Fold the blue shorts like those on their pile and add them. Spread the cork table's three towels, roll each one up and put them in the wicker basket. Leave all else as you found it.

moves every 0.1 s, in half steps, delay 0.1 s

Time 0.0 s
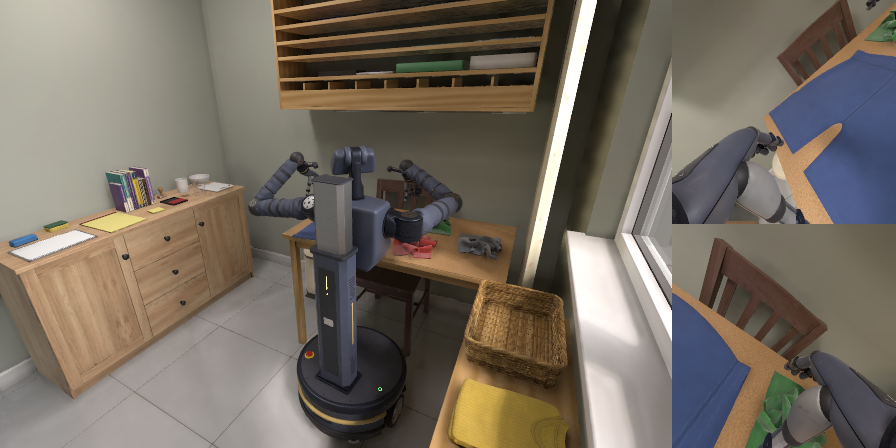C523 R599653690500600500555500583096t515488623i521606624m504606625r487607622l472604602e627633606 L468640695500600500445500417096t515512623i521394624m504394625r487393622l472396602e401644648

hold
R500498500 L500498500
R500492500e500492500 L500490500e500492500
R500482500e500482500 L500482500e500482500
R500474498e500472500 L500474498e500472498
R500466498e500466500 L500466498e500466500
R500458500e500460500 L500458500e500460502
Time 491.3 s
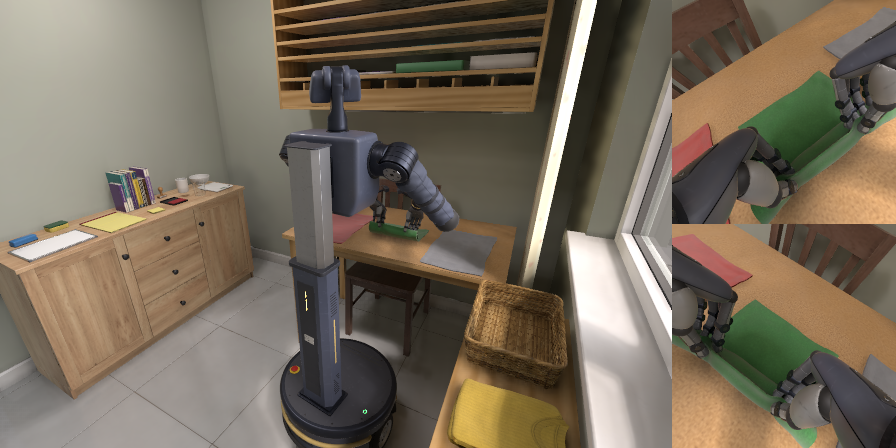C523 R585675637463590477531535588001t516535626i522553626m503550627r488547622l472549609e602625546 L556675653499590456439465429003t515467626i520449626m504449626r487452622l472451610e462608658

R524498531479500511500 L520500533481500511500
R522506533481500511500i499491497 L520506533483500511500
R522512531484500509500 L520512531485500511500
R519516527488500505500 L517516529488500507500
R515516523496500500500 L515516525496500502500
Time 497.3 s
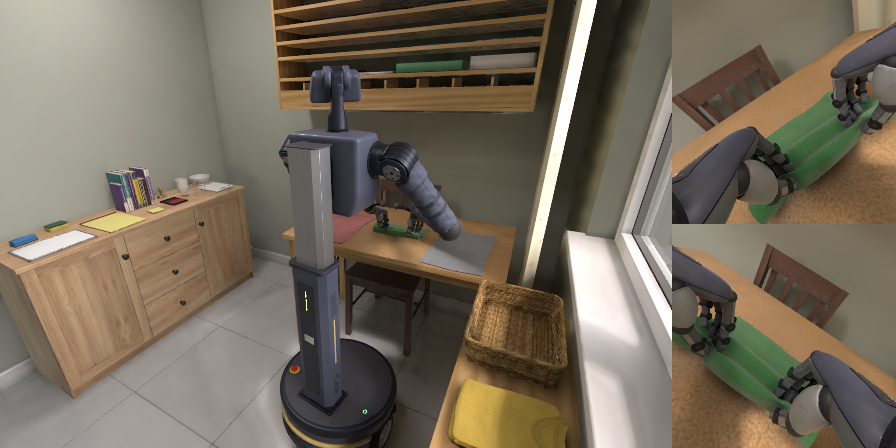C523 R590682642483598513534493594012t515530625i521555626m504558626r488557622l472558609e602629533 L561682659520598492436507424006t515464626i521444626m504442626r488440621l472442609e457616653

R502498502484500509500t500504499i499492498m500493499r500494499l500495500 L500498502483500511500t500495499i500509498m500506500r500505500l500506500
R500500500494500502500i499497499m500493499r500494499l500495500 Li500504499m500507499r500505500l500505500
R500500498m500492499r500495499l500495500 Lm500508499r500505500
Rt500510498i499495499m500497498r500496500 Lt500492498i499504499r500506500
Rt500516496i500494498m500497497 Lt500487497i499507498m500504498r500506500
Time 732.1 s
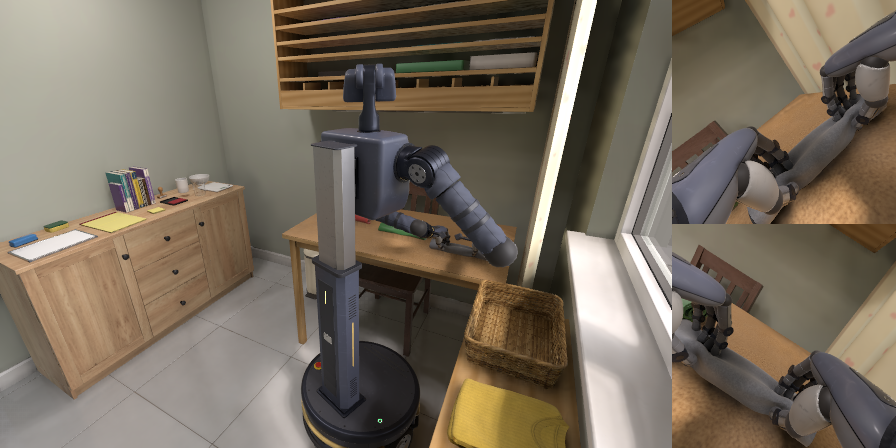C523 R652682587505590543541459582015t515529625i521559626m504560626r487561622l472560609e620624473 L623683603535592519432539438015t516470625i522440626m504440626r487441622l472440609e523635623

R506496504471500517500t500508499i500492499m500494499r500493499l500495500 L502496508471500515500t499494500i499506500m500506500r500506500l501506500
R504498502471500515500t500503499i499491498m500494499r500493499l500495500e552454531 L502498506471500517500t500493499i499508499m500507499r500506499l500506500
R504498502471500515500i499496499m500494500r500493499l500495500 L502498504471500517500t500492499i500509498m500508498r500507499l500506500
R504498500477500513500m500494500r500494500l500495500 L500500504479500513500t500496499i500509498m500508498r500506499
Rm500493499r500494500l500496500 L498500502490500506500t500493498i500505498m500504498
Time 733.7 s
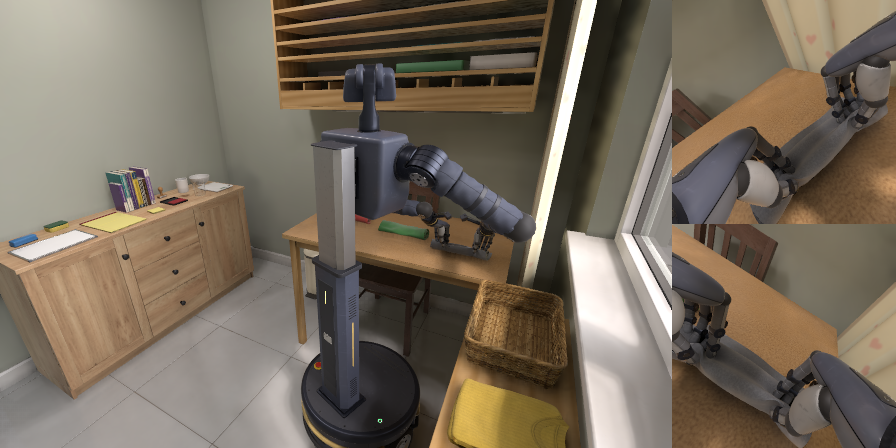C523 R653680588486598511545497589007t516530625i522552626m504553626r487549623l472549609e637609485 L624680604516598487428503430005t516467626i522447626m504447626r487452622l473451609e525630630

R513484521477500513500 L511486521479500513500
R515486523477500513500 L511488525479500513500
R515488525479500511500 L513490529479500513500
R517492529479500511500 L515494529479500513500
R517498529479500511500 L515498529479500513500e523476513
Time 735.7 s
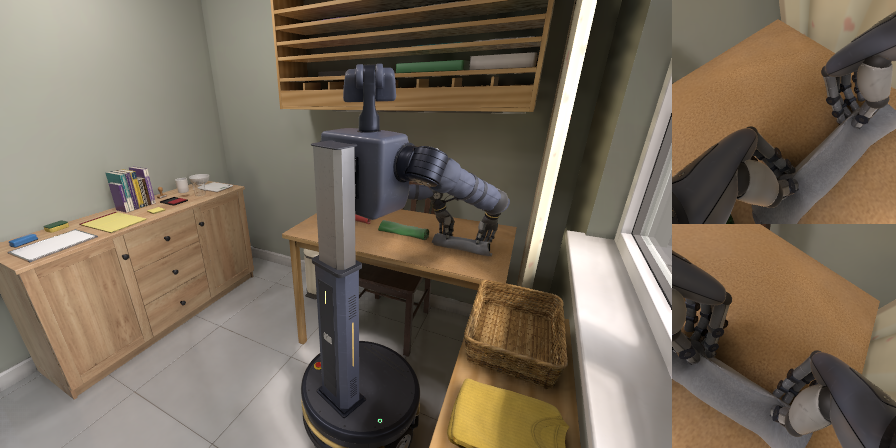C523 R662681605464589472540542581008t516532624i521555626m504555626r487552623l471553610e637604531 L634681621494586450433459438005t517467625i521447626m504446626r487449622l471447610e539619633

R504502504523500487500t499486500i499518499m500518499r501518499 L504502504523500487500t498515499i500481499m500481500r501485500
R500502506523500487500t499488500i500512499 L504502504523500487500t498513499i500485498r501492499
R500500504523500487500t499492499m500502498r501506499l501505499e508508456 L504500502521500487500t498509499i500493499m500496500r501494499l502493499
R500496504521500489500 L504498502521500487500
R500492502520500491500 L502492500519500489500
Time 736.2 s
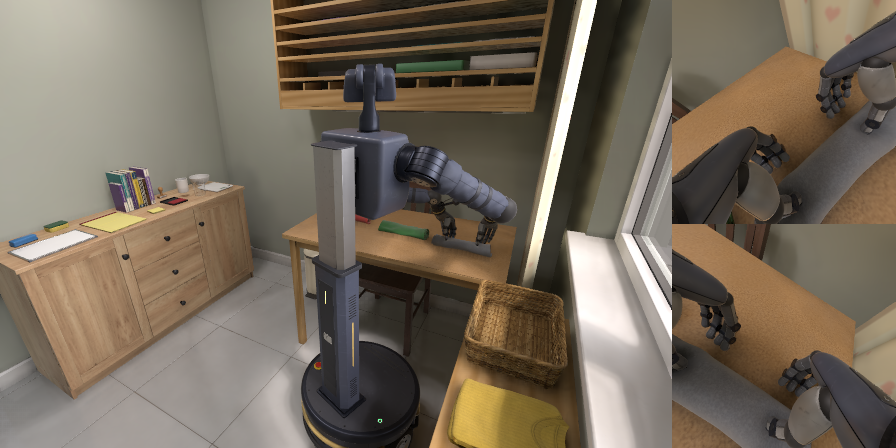C523 R664681607476597492544518588044t516516624i521574626m504575625r488574622l472575609e639608518 L635681623506595469429482432044t516484624i521425625m504425626r487427622l472425609e535621634

R500486500518500491500t499500501m500500501 L500488498516500491500t498501500l500499500
R498480496512500493500t499502501 L500482496510500494500t498499500
R494478492506500498500t499503501 L498478492506500496500t498498500e494496508
R491478486504500498500t500504500 L493478484504500498500t499498500e494496508
R489482481504500498500 L489480481504500498500t501497501
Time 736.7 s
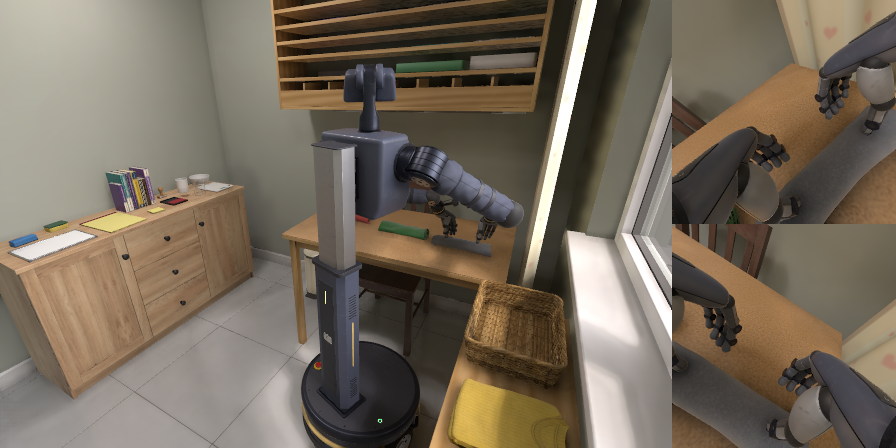C523 R663676606482598503545506589043t515517625i521575626m504575626r488575622l472577609e640608509 L635677622512597480428495431044t514484624i521426625m504425626r487425621l473423609e533622635

R491488486 L491488484
hold
hold
Lt500499500
hold
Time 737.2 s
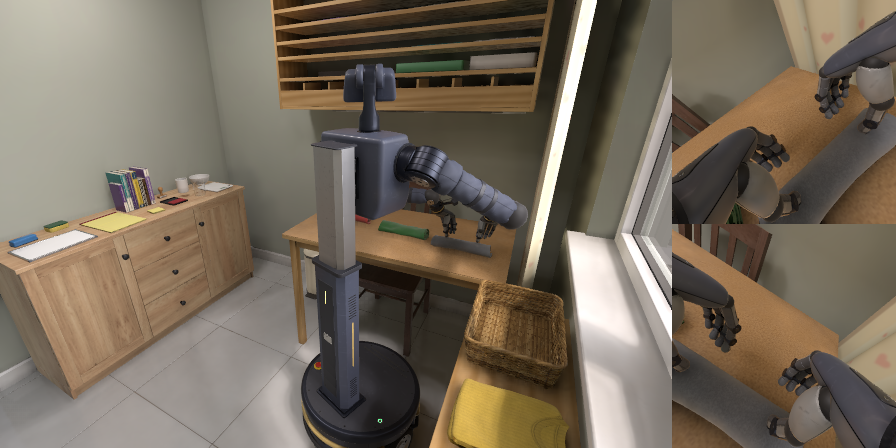C523 R662674604482598505545504589041t515519624i521575626m504574626r488575622l472577609e641608504 L634675620513597481428496430041t515481625i521426625m504425626r487425621l473423609e532622635

hold
L500498498
hold
L502498500
hold
hold
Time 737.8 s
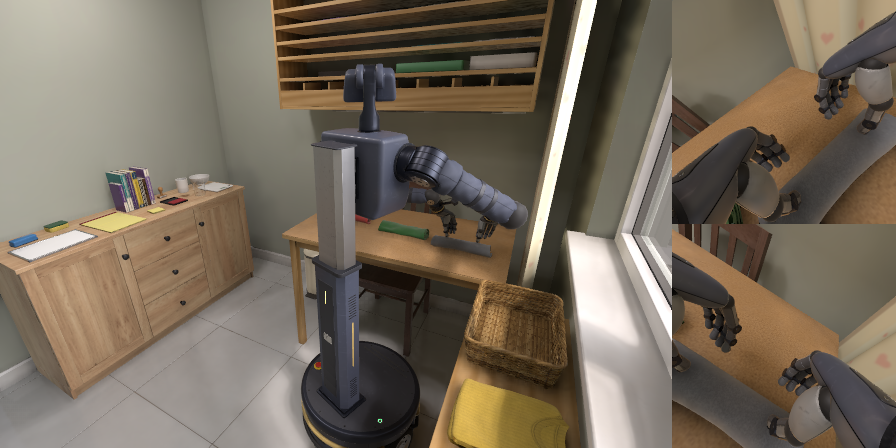C523 R662674604482598504545504589041t515519624i521575626m504574626r488575622l472577609e641608505 L634675620513597481428496431041t515481625i521426625m504425626r487425621l473423609e532622635

hold
R498498496502498500500t500492500i500508500m500508500r500508500l501507500 L496498498502498500500t500508500i500492500m500492500r500492500l501495500
R496494494t500484500i500517500m500516500r500514500l501515499 L494494494504498498500t500517500i500483500m500484500r500485500l500487500
R496494492504496500500t500480500i500519500m500517500r500516500l500518497 L494494492504498498500t500520500i500480500m500483500r500484501l500484498
R496496492504496500500t500486500m500514500r500514500 L494496494502496498500i500487500m500487500r500486500
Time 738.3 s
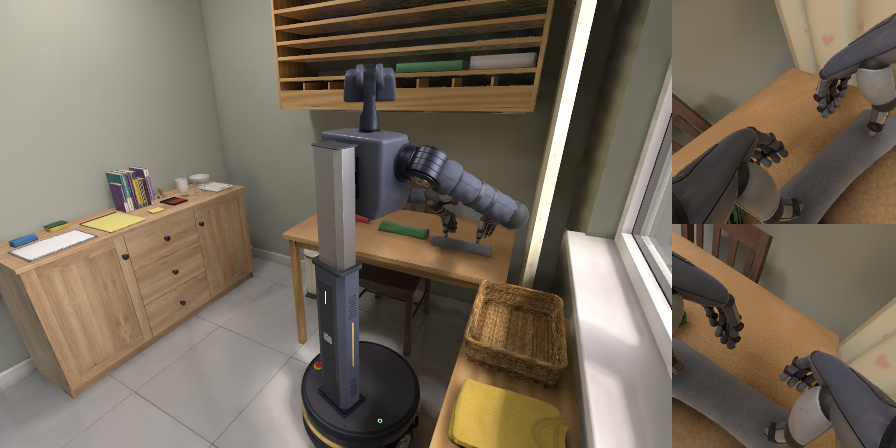C523 R662674603482598505544503590064t515508625i521587626m504586626r488585622l473588609e641607503 L634674619514598483429498430064t515492625i521413626m504414626r487414622l473412609e532623635

R498500492504496500500 L494500494502496500500l500493497
R498500492504496498500 L494500494504496500500
R496500492504496498500l500501500 L494502494504496498500
R496500492502496500500 L494502494
R496504492502496500500 L494504494502498498500
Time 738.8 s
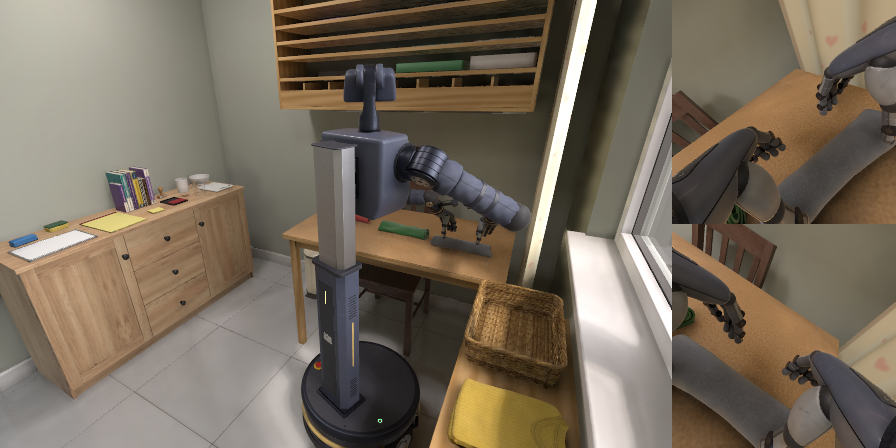C523 R661673601483598509540499592083t515497625i521595626m504596626r488596622l472597606e641607500 L632674618516598486432501427083t515502625i521404626m504405626r487404622l473405607e531624634

R496506494504496500500 L494504494504496498500
R496508492504496500500 L494506494
R498508492504496500500 L494508492502496498500
R498510492504496500500 L494512494504496498500
R496512494504496500500 L494514494
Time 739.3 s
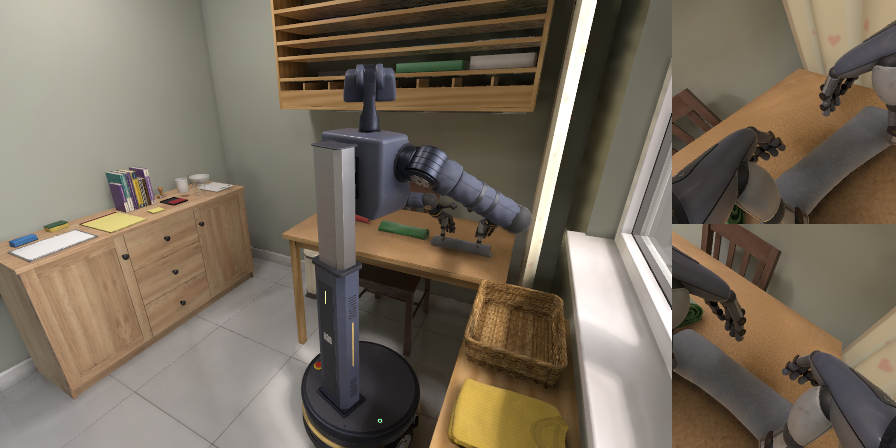C523 R660675600483598511537496593083t515497625i521595626m504596626r488596622l472597606e640608497 L630675616518598489434504425083t515502625i521404626m504405626r487404622l473405607e529626633

R496516492502496500500 L494514494502496500500
R498518492502496500500 L496518494504496498500
R498520496 L498522496
R498522500 L498522500
R498522500 L498522500
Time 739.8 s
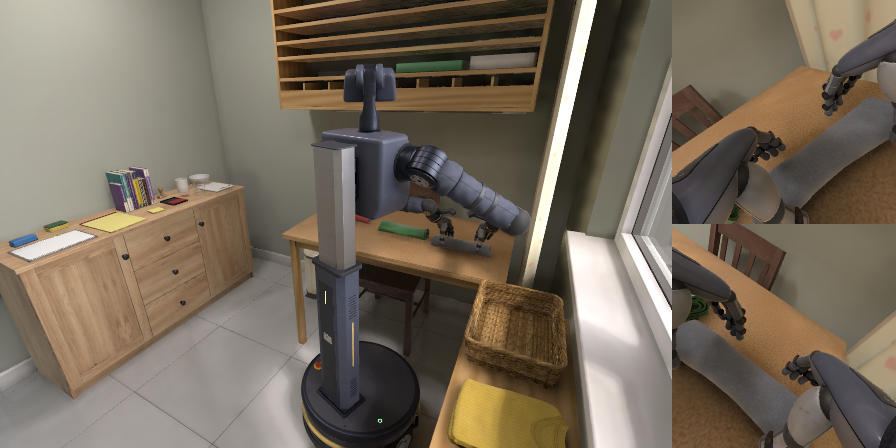C523 R659680598483598513534494594083t515497625i521595626m504596626r488596622l472597606e639610496 L629680615519598492436506424083t515502625i521404626m504405626r487404622l473405607e528628630

R500522500 L498522500
R500520500 L500520500e502498498
R500516500 L500514500
L500508500
R500502500
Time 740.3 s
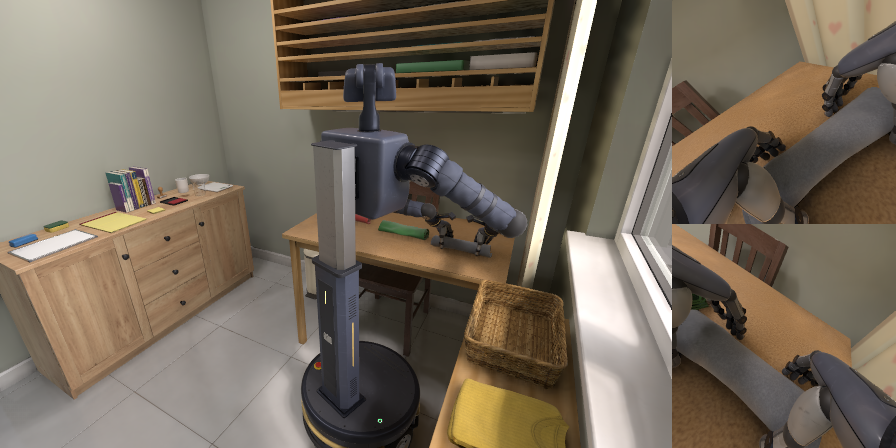C523 R659685598483598513534494594083t515497625i521595626m504596626r488596622l472597606e638612498 L629685615519598492436507424083t515502625i521404626m504405626r487404622l473405607e529629629

hold
hold
Rt500508500i500492500m500493500r500492500l500493503 Lt500493500i500508500m500507500r500508500l500509502
Rt500511500i500489500m500489500r500489500l500489503 Lt500489500i500511500m500511500r500512500l500512502
Rt500511500i500489500m500489500r500489500l500489502 Lt500489500i500511500m500511500r500512500l499513501
Rt500510500i500489500m500488500r500489500l500488500 Lt500490500i500511500m500512500r500512500l499508499
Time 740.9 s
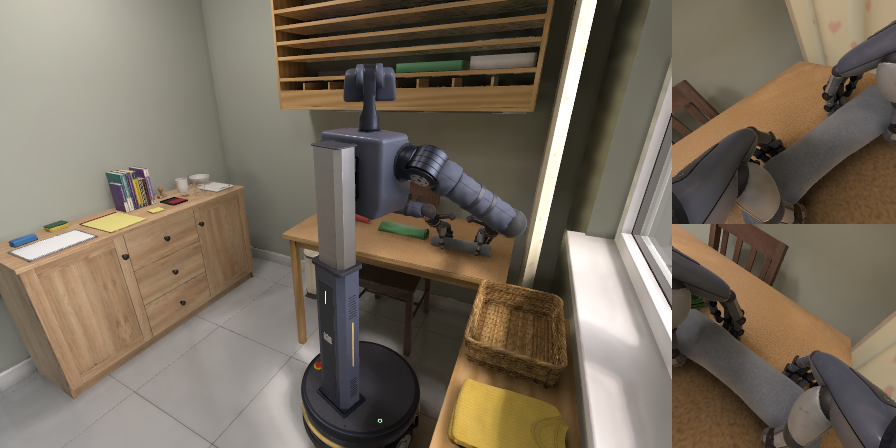C523 R659685598483598513534494594066t515506625i521586626m504588626r488587622l472588609e638612498 L629686615519598492436507424066t515494625i521413626m504413626r487413622l473416610e528629629

Rt500510500i500489500m500488500r500488500l500489500 Lt500490500i500512500m500512500r500512500l499509499
Rt500510500i500488500m500487500r500488500l500488500 Lt500490500i500512500m500513500r500512500l500512500
Rt500509500i500487500m500487500r500488500l500487500 Lt500491500i500513500m500513500r500512500l500513500
Rt500510500i500487500m500487500r500487500l500488500 Lt500490500i500513500m500513500r500512500l500507500
Rt500511499i500493499m500493499r500494500l501495500 Lt500489499i500507499m500507499r500506500l500505500
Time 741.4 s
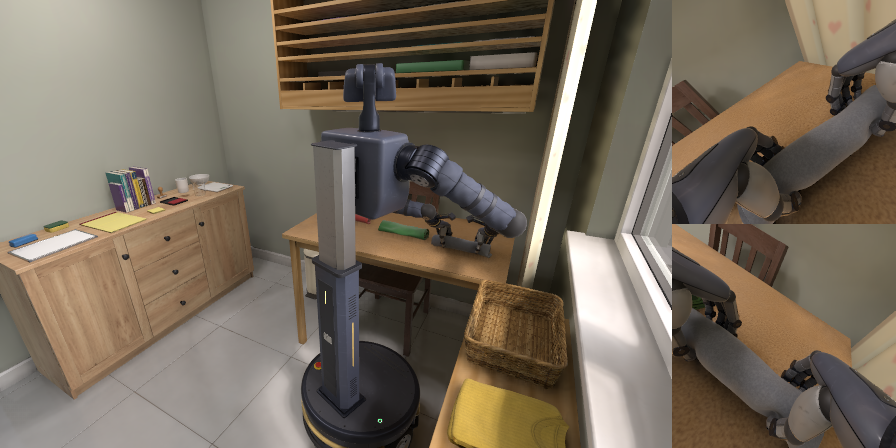C523 R659685598483598513534494594036t515519625i521569626m504569626r488569622l472568609e638612498 L629685615519598492436507424034t515480625i521431626m504432626r487432622l472434609e528629629

Rt500512499i500493499m500493499r500494499l501496500 Lt500488500i500507500m500506499r500506500
Rt500503499m500497499r500492499l500494500 Lt501497499i500504499r500508500l500507500
Rt500505499i499493499m500496499r500492500 Lt501494498i500508498m500505499r500509500l500507500
Rt500510497i499491498m500495498r500494500l500495500 Lt501488496i499511497m500508498r500508499l500507500
Rt500512497r500496500
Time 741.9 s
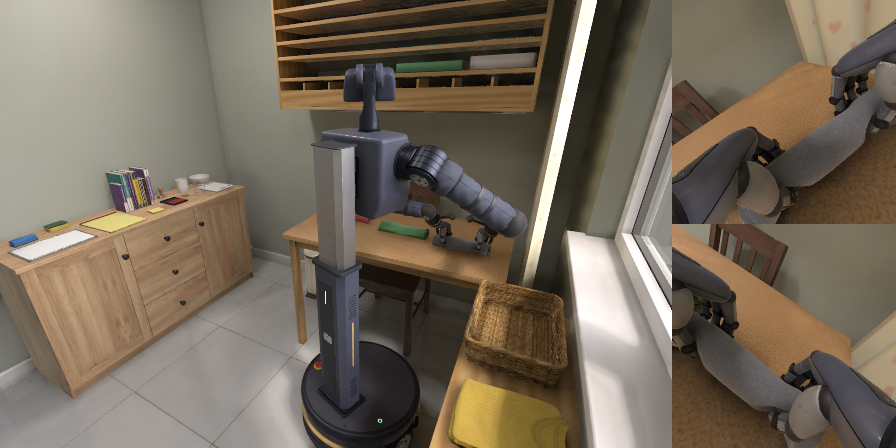C523 R659685598483598513534494594021t516526624i521561625m504562625r487558622l472559609e638612498 L629685615519598492436507424019t515473624i521438625m504440625r487443622l472442609e528629629

Rl500498500
Ri500494498
Ri500493498m500496499l500499500 Ll501501500
Rr500497499 Li500508498r500502500
Rt500510498l500499500 L500500502
R500498500i499493498 L500498502t501488498l500501500
Rm501496499 Lm501504499
Rt500511498i499492498r501497499l500499500 L498496500t500489498r501502499
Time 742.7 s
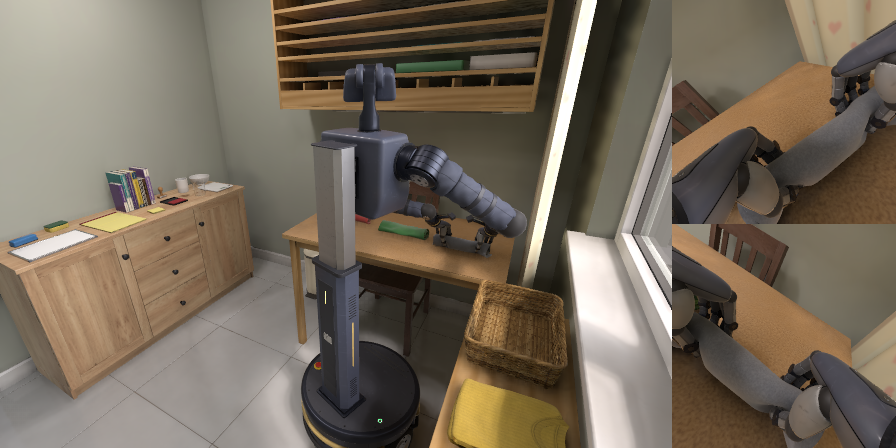C523 R659685598483598512534494594016t516529624i521559625m504560625r487556622l472556609e638612498 L629685615519598492436507424015t515472624i521441626m503443625r487446622l473445609e529629629

R502498498m500495499 Lt500490498r501503499l500502500
Rr500496499l500499500 Lt500492498i500506498
R500496500l501498500 L500498500t500494499i500506499m500503499
Rt500510498 L500496500t500495499i500505499r500502500
Rt500508498i500493498
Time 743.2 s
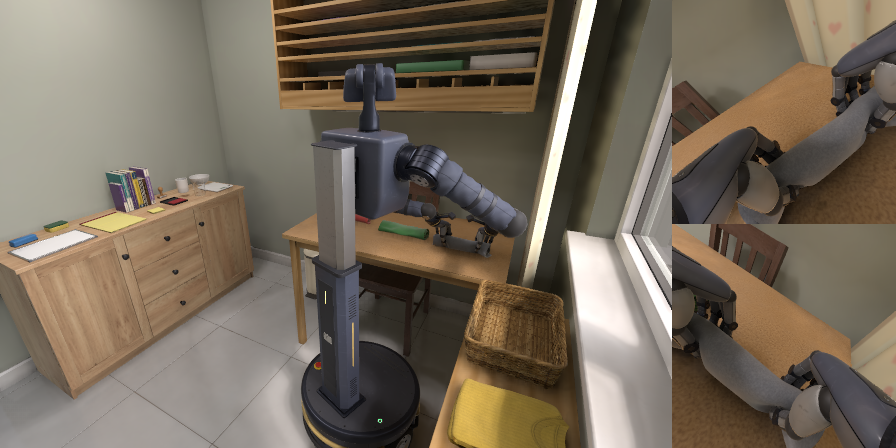C523 R659684598483598512534494594015t516529624i521559626m503559626r487554622l472554609e638612498 L629685615519598492436506424016t516472625i522441626m504443626r488448622l472447609e528629629

R500498500t500507499i500494499r501497500 Lr500502500
R500496500t500506499 L500496500t499495499
R500496500t500505499i500495499m501497499l500499500 Li499504499
R500496500m501497499r500497499 L500496500
Rt499505499 Lm500502500
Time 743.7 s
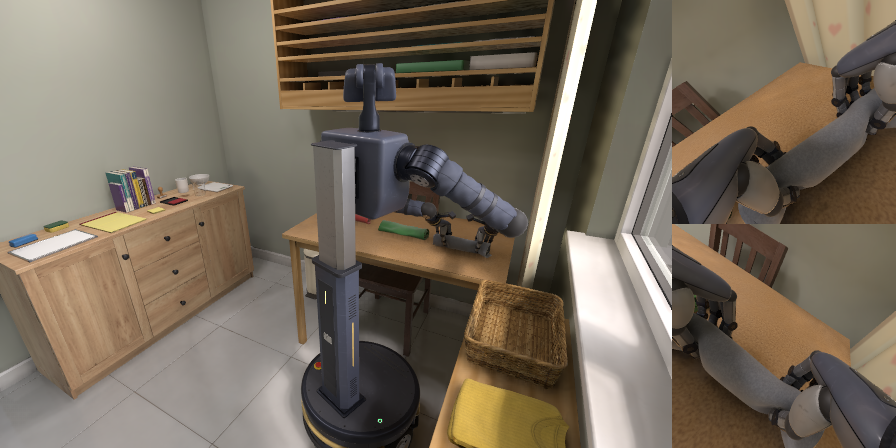C523 R659684598483598512534494594017t516527625i521559626m504558626r487553623l473553609e638611498 L629684615519598492436506424017t516474625i521441626m504443626r487449622l472448609e529629629

R500496500m500497499
Rt499505499 L498496500l500501500
Lr500502499
R500498500i499496499
R500496500t499505499 L500498502
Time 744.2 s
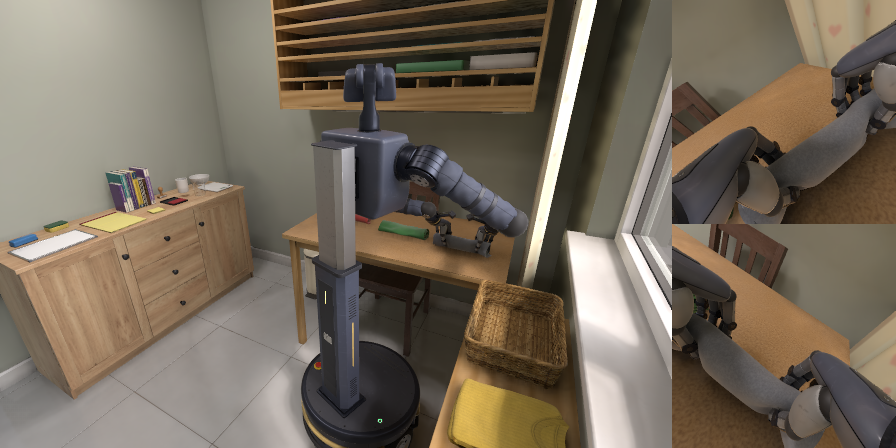C523 R659683598483598512534494594017t516526625i522559626m504558626r487552622l473552609e638611497 L629683615519598492436507424017t516474625i521441626m504444626r487449622l472448609e528628629

hold
hold
L498498500
hold
hold
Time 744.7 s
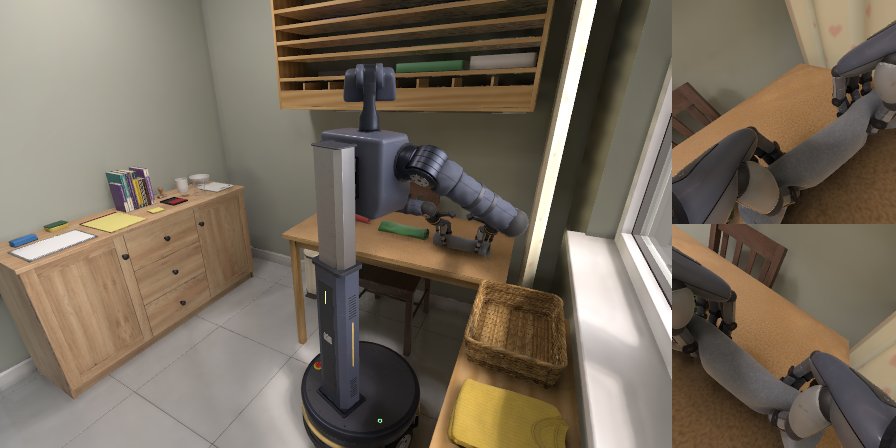C523 R659683598483598512534494594017t516526625i521559627m504558626r487552622l473552609e638611497 L629683615519598492436507424017t516474625i521441626m504444626r487449622l472448609e528628630

hold
R500492500 L500492500
R500484498 L500486500
R502478498 L500478500
R500474498 L498474500
R500468500 L498468500
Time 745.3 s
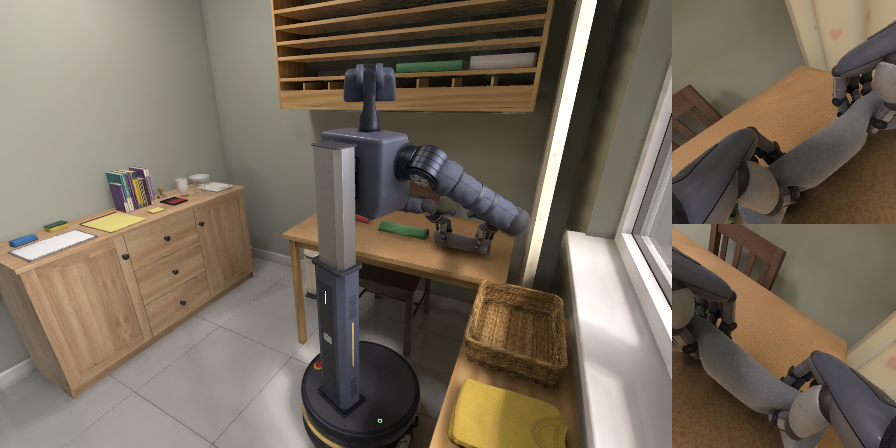C523 R659679598483598513534494594017t516526625i521559627m504558626r487552622l473552609e639610496 L629679615519598492436507424017t516474625i521441626m504444626r487449622l472448609e528628630

R498462500 L498462500
R498456498e513478485 L498456500e505486518
R498452496500502500500 L498454498500502500500
R496454496 L496454498
R496460496500502500500 L496460498
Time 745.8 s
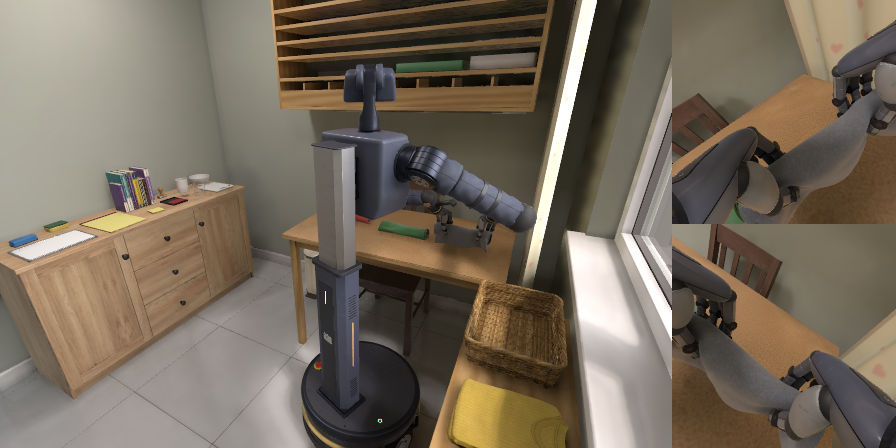C523 R658668597483598513535494594017t516526625i521559627m504558626r487552622l473552609e641605493 L629668615519598492435507424017t516474625i521441626m504444626r487449622l472448609e529625634

R498476498 L498476500500502500500
hold
hold
R500500500
hold
